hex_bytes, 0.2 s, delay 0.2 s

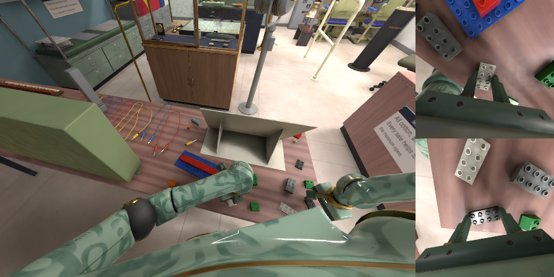R 419 601 124, 0 100 0, -11 0 99, 63. L 92 600 162, 0 100 -1, 95 1 30, 31. Base. Camera 614, 0 79 62, 100 0 0

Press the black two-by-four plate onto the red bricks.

9138937267FD7FF89585D8327166CE7F67FF666FF3800800800
